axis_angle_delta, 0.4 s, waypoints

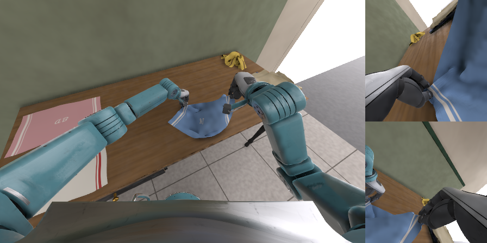R 486 -189 1051, 42 -3 -91, 91 -6 42, 0, tips 15 38 124, 22 49 125, 4 46 124. L 631 -5 831, 1 0 -100, -87 49 -1, 0, tips 18 -45 121, 23 -57 126, 6 -52 124. Base. Head 0 55. Camera 135 0 1369, 57 0 -82, 0 -100 0

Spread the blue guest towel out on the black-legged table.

right position: 0.0 0.0 0.0; thumb: 0.5 3.8 -2.1; index: -0.4 -2.6 -1.5; middle: 0.1 -1.0 -0.7
left position: -1.5 1.3 2.6; rotation: -0.23 -0.46 0.85 4.4; gripper: 0.0; thumb: 0.2 -2.7 -1.5; index: -0.4 2.6 -1.3; middle: -0.1 1.0 -0.5
